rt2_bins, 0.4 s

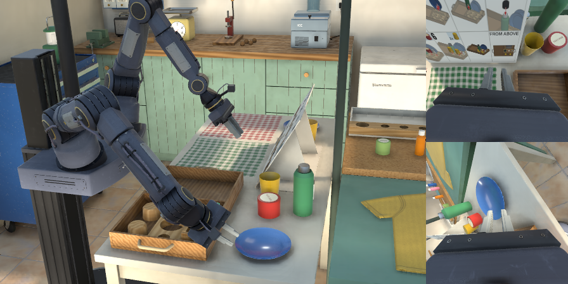R 623 -364 79, 45 54 -71, -46 -54 -71, 18. L 522 146 174, 60 4 -80, -6 -99 -10, 18. Base. Camera 931 -1493 844, -27 88 -38, 96 28 -4

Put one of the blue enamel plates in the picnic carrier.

0 128 128 128 128 128 128 212 136 212 117 80 127 190 213 128 128 128
